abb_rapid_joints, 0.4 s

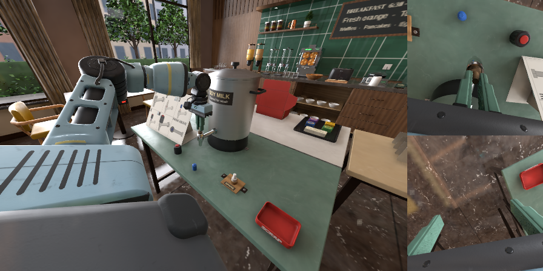R joints 154 27 -83 93 -59 109 -108, 448 -112 355, 0 0 -100, 0 100 0, 110. L joints 13 116 10 85 115 -82 12, 459 584 175, 0 1 -100, -23 97 1, 11. Torso joints 331. Camera 184 78 475, 43 74 -51, 86 -50 0
T_ROB_R: MoveAbsJ [154.4,27.2,-83.3,92.7,-58.9,108.5,-107.6], vmax, fine, tool0;
T_ROB_R: g_MoveTo 110.0;
T_ROB_L: MoveAbsJ [13.3,115.6,9.5,84.5,114.8,-81.8,12.5], vmax, fine, tool0;
T_ROB_L: g_MoveTo 10.9;
Set_torso [330.6];

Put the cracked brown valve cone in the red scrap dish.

T_ROB_L: MoveAbsJ [15.1,119.3,13.1,88.5,117.6,-84.9,13.8], vmax, fine, tool0;
T_ROB_L: g_MoveTo 0.0;
